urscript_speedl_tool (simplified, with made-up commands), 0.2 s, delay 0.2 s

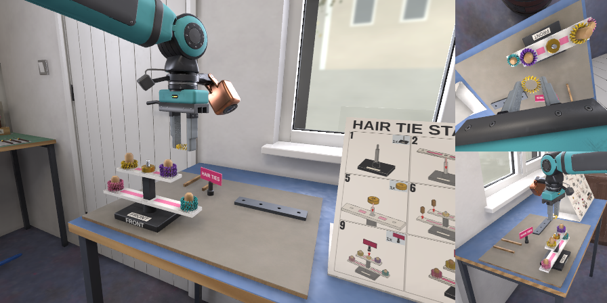R -97 111 531, 1 100 0, -82 1 58, 37. Camera 1059, 1 23 97, 100 -3 0

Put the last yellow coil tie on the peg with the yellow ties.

speedl(in_tool([0.088, 0.171, -0.005, 0.00, 0.00, 0.00]), a=5)
rq_move(178)
